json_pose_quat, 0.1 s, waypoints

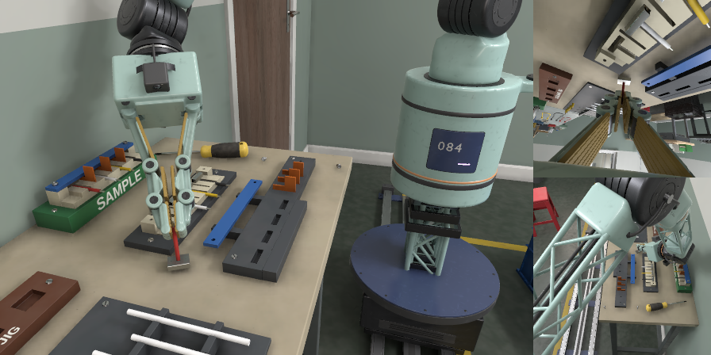R 812 -442 64, 66 39 -64, -50 87 0, 4. Base. Camera 1170 -202 336, -85 -27 -46, -29 96 -2
{"arm": {"position": [0.812, -0.442, 0.064], "rotation": [0.408, -0.234, 0.875, 0.111], "gripper": 0.004}, "base": [0.000, 0.000, 0.000]}

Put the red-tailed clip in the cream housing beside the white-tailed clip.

{"arm": {"position": [0.811, -0.442, 0.091], "rotation": [0.407, -0.234, 0.876, 0.110], "gripper": 0.000}}
